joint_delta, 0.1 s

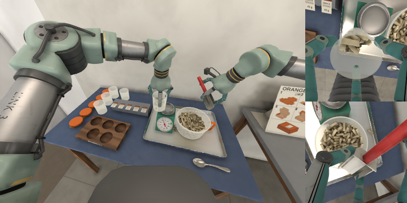R joints 121 59 -111 107 -98 74 -98, 534 -273 1046, 36 30 -88, 55 -83 -6, 88, tips 0 -11 147, 67 41 145, -54 42 145. L joints 117 4 -109 83 -97 90 -17, 534 -39 1034, 18 -1 -98, 44 -89 9, 71, tips 0 43 146, 38 -22 147, -38 -21 146. Torso joints 324. Base. Head 0 40. Camera 111 -3 1369, 76 0 -65, 0 -100 0

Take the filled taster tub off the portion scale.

R500501500500500500499485t500522486i499490502m505479502 L487590487687450450621485t500495499i493504499m508504499 B500500500 E500500
